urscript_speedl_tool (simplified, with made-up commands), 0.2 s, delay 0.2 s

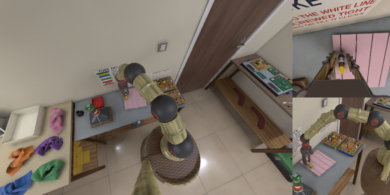R -228 952 580, 0 100 0, 98 0 18, 35. Camera 1001, 0 88 48, 100 0 0

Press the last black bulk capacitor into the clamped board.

speedl(in_tool([-0.003, 0.001, 0.011, 0.00, 0.00, 0.00]), a=5)
rq_move(255)
